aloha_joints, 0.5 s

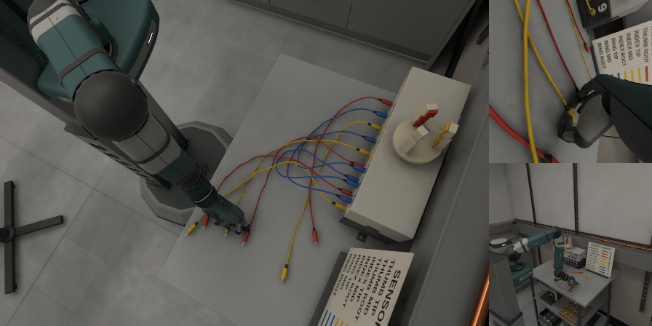R joints 32 66 121 -52 -41, 443 -254 -2, 0 -46 -89, 100 -2 1, 7, tips 17 31 106, 18 63 107, 7 43 74. Torso joints 809. Base. Camera 642 -305 945, -22 25 -94, 94 33 -13
[0.563, 1.154, 2.109, -0.908, -0.708, 0.07, 0.017, 0.031, 0.106, 0.018, 0.063, 0.107, 0.007, 0.043, 0.074, 0.809, 0.000, 0.000, 0.000]

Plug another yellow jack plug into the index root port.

[0.562, 1.164, 2.102, -0.906, -0.710, 0.03, 0.018, 0.033, 0.106, 0.018, 0.058, 0.108, 0.007, 0.043, 0.074, 0.809, 0.000, 0.000, 0.000]
